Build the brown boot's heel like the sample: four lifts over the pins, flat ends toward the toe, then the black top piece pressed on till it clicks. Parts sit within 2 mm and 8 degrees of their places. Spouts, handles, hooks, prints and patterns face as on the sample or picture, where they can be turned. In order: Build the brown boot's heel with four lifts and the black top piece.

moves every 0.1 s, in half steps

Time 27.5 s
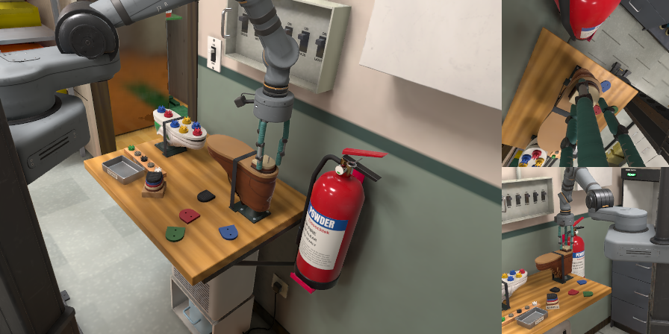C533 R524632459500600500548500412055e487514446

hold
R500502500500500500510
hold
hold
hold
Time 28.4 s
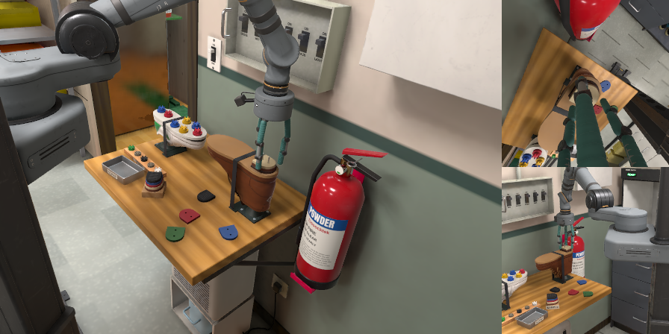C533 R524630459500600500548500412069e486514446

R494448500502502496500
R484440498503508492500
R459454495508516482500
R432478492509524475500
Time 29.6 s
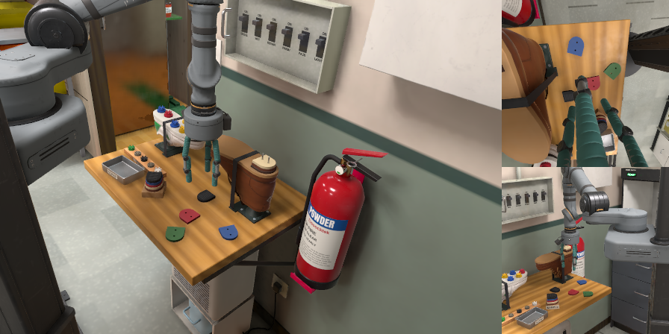C533 R478649455501600500481500402069e470514453

R434598491498540504500
R449598493500534500500
R469594496500524500500
R489584500500512500500
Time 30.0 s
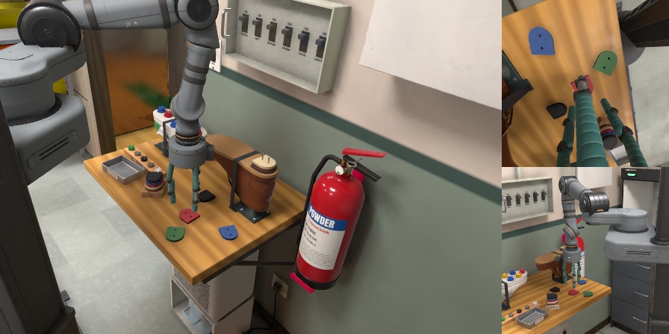C533 R469670454500600500460500408069e473535456

R500566500
R501548499
R500532500
R499522501
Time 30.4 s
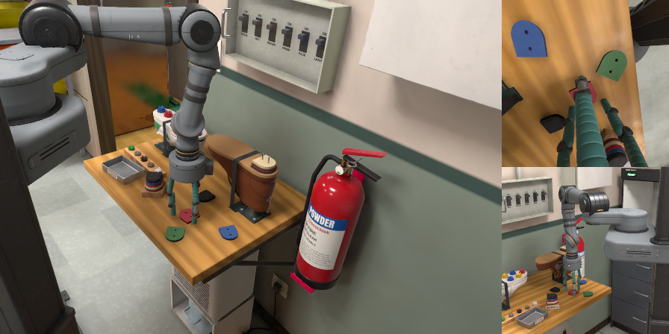C533 R469680454500600500460500409069e475547457

R500512500
hold
hold
hold
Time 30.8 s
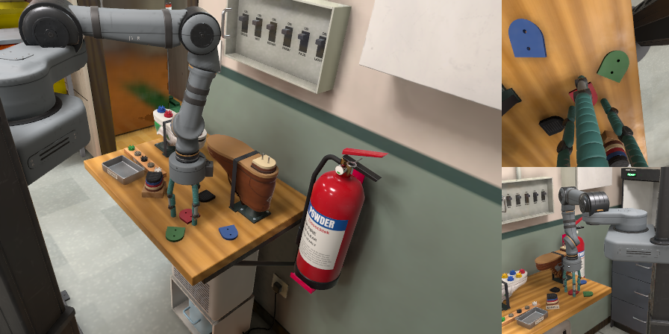C533 R469681454500600500460500409069e475548457

R500500500500502500460
R500500500500502500460
R501500501500500500460
R501500501500500500460
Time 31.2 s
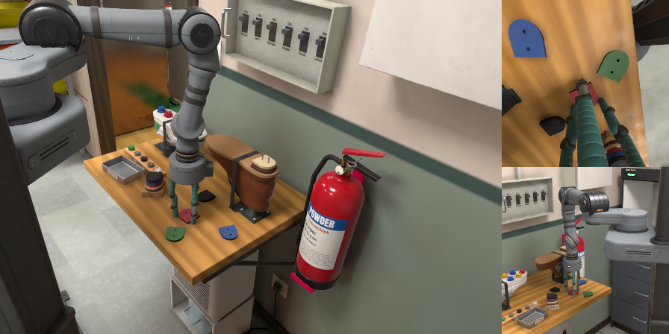C533 R469681454500600500459500409054e475548457

R500500500500500500460
R500500500500500500490
R500500500500500500490
R500500500500500500490
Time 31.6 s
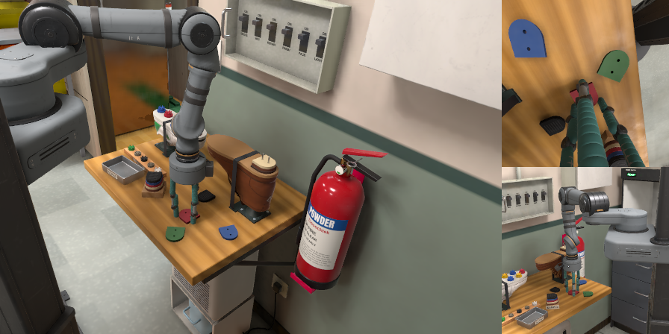C533 R469681454500600500459500409053e475548457

R500498500
R497486497
R496468496500498497500
R495440491500486494500
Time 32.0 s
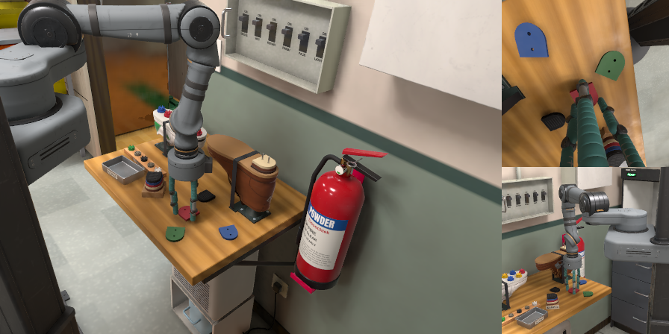C533 R469676454501600500461501408053e474545456

R493416490502468493500
R497404489500444500500
R502404490497420506500
R509408492496408507500
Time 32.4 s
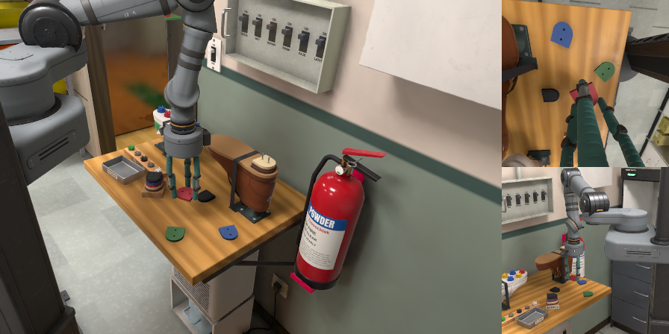C533 R469655451502600501507501400053e473526454

R514412495497406506500
R520414498497406503500
R527416499499408501500
R532426502501416501500
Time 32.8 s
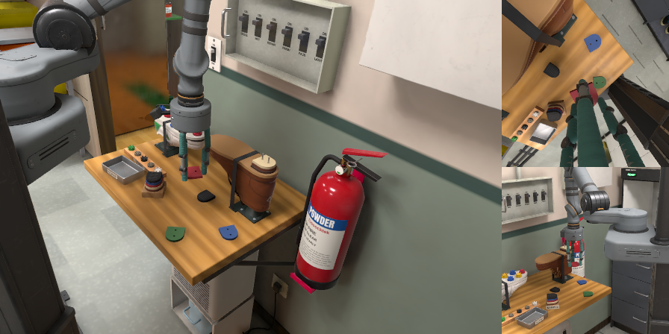C533 R473637451500600500568500427053e470506451

R535438502501424501500
R541442503500424500500e471456478
R554442507500416500500
R565444513500410494500
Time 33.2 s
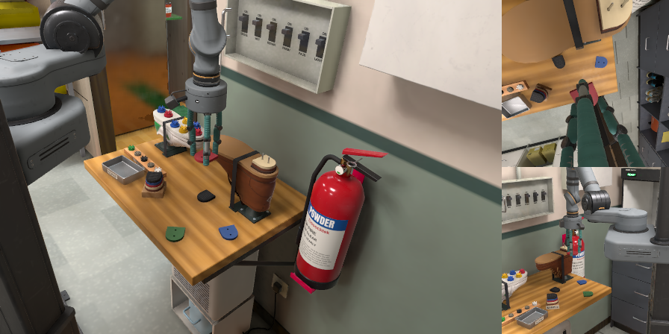C533 R483624452501600500597499477053e465496446

R576456513502408484500
R586470515502408479500
R590482517501410477500
R589492518498410483500
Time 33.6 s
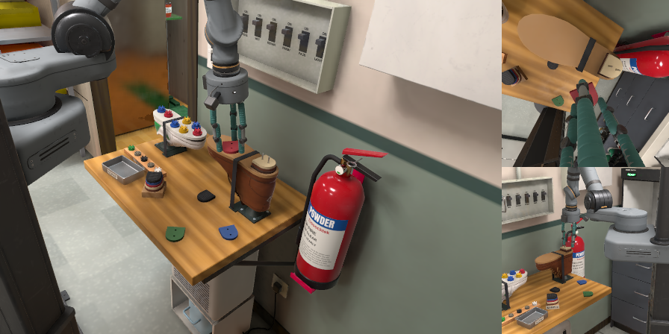C533 R501618455513599505589486543053e467492443

R587502519493410498500
R586510518488418511500
R580514518488440517500
R565514516492462515500
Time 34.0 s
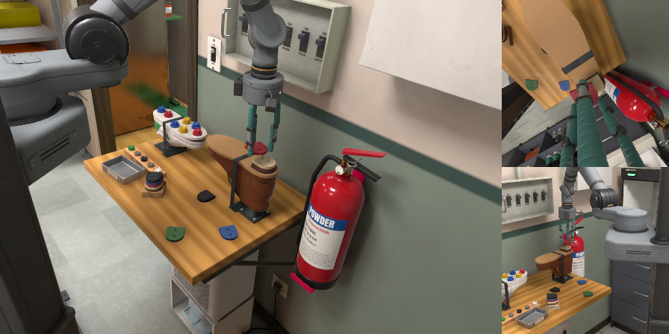C533 R519621458502600501556498583053e481500442

R541508511496482507500
R521504505
R510500502501500499500
R506498500
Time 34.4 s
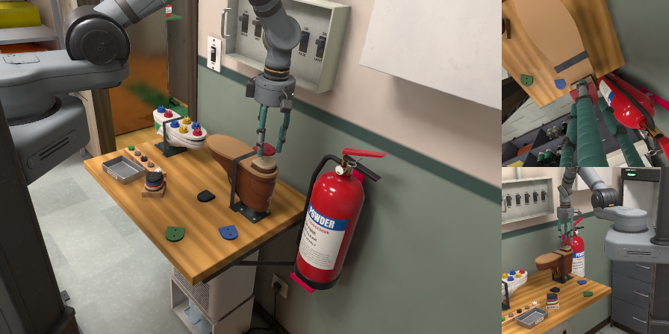C533 R523621459500600500552500586053e486506442

R503500500500500500500
hold
hold
hold
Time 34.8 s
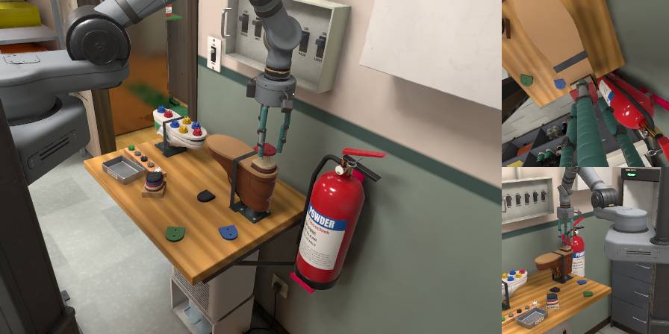C533 R524622459500600500552500586053e486506442

hold
hold
R503508500500494500500
R503514500500490500500
R500518500
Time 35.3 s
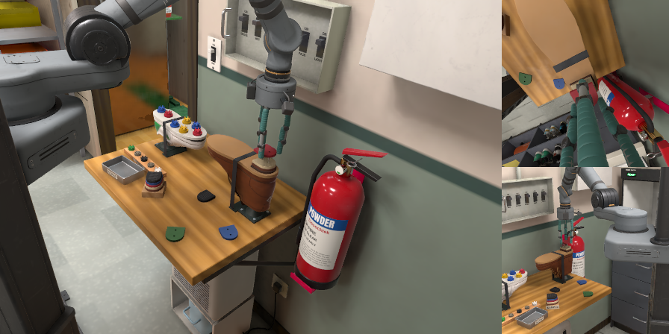C533 R524623459500600500548500587053e487507443

R500516500500498500500
R500520500
R500524500
R500522500
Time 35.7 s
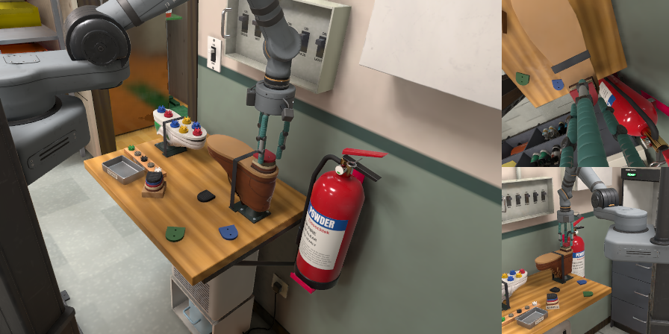C533 R524628459500600500548500588053e489510443

R500518500
R500510500
hold
hold
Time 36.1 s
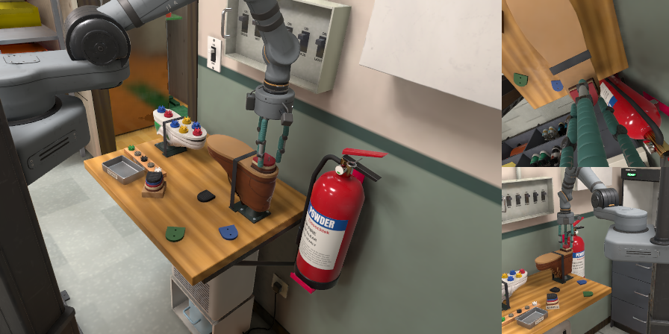C533 R524630459500600500548500588053e489511444

R500502500500500500511
hold
hold
hold
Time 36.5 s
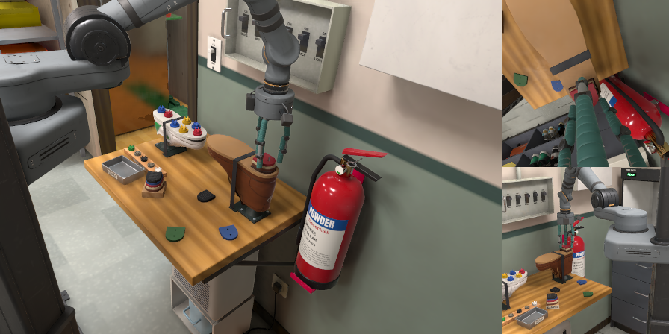C533 R524630459500600500548500588064e489511444

hold
hold
R500486500500500500503
R499470499
R492454494503506494500
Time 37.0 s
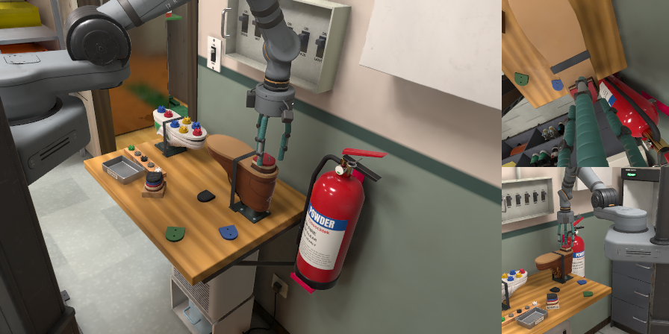C533 R524627459500600500548500588067e488509443

R482450487506512489500
R465466469509520480500
R449494455511526476500
R439534447510532479500
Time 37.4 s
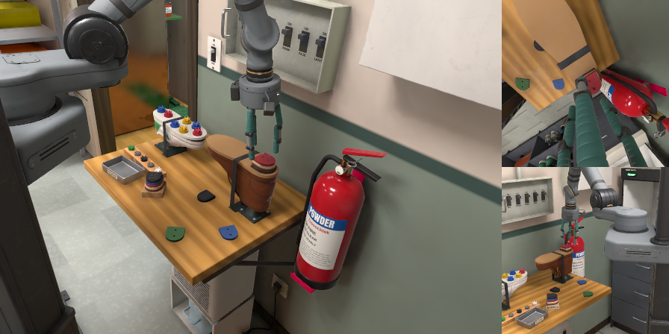C533 R517620453514599506558487580067e479497439

R435568446507534487500
R439588447501530501500
R445598453497524514500
R454606461497516511500
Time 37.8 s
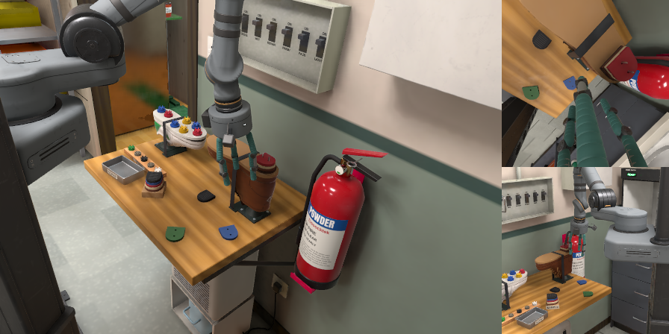C533 R503638443516599505575484565067e487506439

R467610465
R486614477499500499500
R505614490
R511604500495500513500
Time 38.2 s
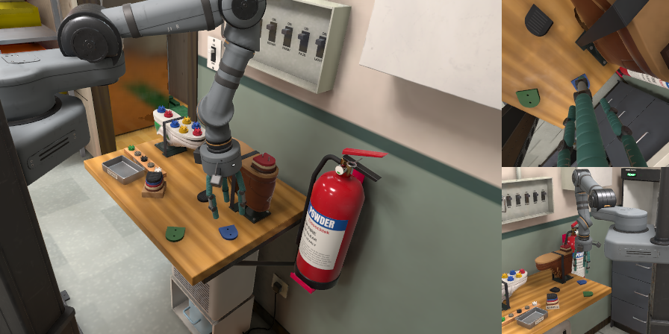C533 R500663438515599504576485563067e499532439

R511588506492500527500
R508564503495500524500
R503544500498500513500
R500530500498500504500
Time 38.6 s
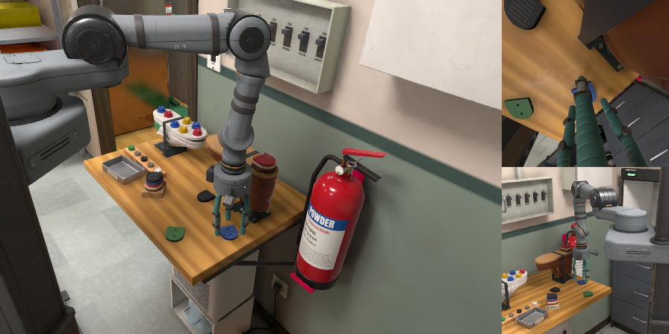C533 R502678438500600501578500563067e502545439

R499520501
R500510500
hold
R500500500
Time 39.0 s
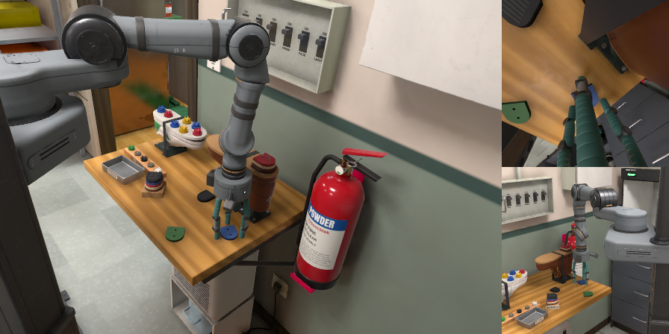C533 R501681439500600500578500563067e502548440

hold
hold
hold
R501500499500500500460
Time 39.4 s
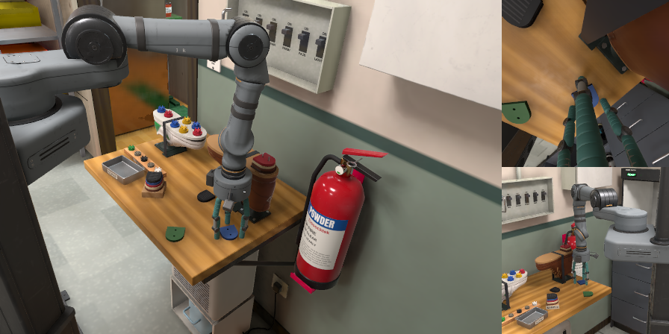C533 R501681439500600500578500563067e502548440

R501500499500500500460
R501500499500500500460
R500500500500500500460
R500500500500500500460
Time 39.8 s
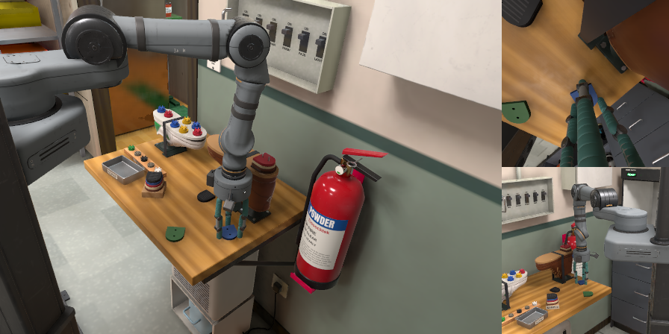C533 R502681438500600500578500563052e502548440

R500500500500500500490
R500500500500500500490
R500500500500500500490
R500492500
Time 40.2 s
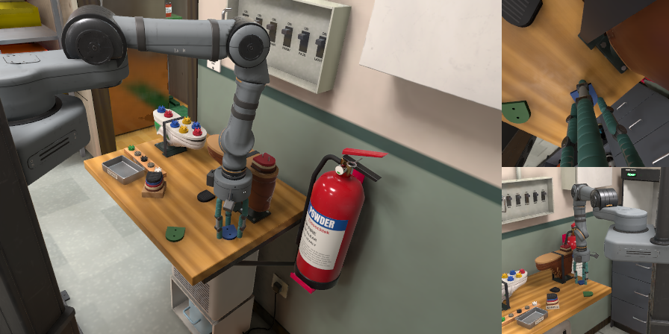C533 R502681438500600500578500563051e502548440

R500478500502500496500
R504454502503498483500
R507424502508494465500
R510396502507488463500
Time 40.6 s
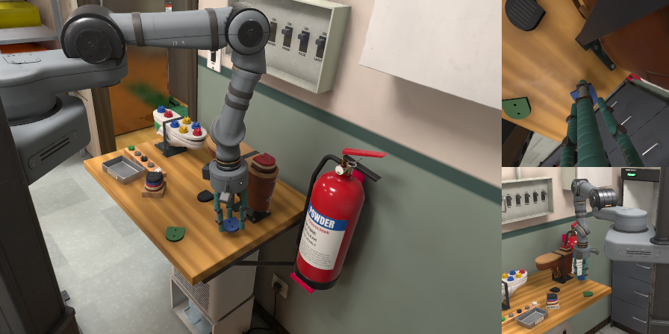C533 R503671439513599504575488564051e500539439

R511382506503484477500
R515378513499482493500
R519380520496480504500
R525382526497480506500
